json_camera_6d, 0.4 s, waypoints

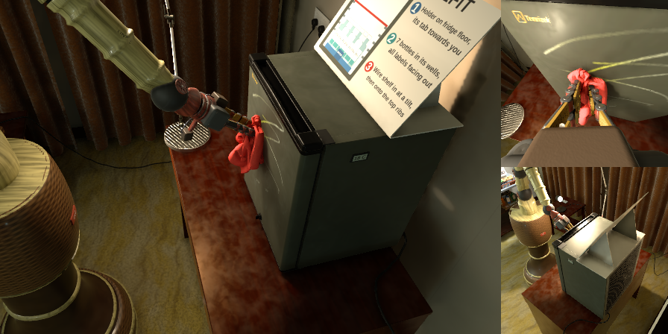R -8 -105 1085, 62 21 76, 53 60 -60, 15. Base. Camera 1780, 5 -72 -69
{"arm": {"position": [-0.008, -0.105, 1.085], "rotation": [0.583, -0.771, -0.257, 0.529, 0.600, -0.600], "gripper": 0.015}, "base": [0.000, 0.000, 0.000]}

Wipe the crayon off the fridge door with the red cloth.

{"arm": {"position": [-0.033, -0.171, 1.149], "rotation": [0.577, -0.775, -0.259, 0.535, 0.598, -0.598], "gripper": 0.008}, "base": [0.000, 0.000, 0.000]}
